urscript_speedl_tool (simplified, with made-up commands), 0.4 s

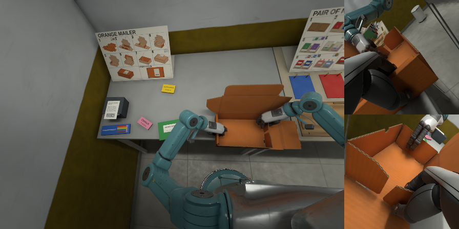R 347 808 246, -1 99 -12, -100 0 8, 0, tips 16 39 124, 21 51 125, 4 52 124. L 108 794 211, 13 99 0, -99 13 6, 13, tips 16 -37 123, 21 -64 126, 4 -65 126. Base. Camera 1648, -14 91 38, 99 15 0

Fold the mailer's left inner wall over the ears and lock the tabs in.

right: speedl(in_tool([0.032, 0.009, -0.130, -0.22, -0.21, 0.12]), a=5)
right: rq_move(249)
right: set_thumb([-0.003, -0.044, 0.012])
right: set_index([0.002, 0.032, 0.011])
right: set_middle([-0.004, 0.016, 0.003])
left: speedl(in_tool([0.000, 0.000, 0.000, 0.00, 0.00, 0.00]), a=5)
left: rq_move(255)
left: set_thumb([0.000, 0.000, 0.000])
left: set_index([-0.001, -0.003, 0.001])
left: set_middle([0.000, 0.000, 0.000])
set_base([0.000, 0.000, 0.000])
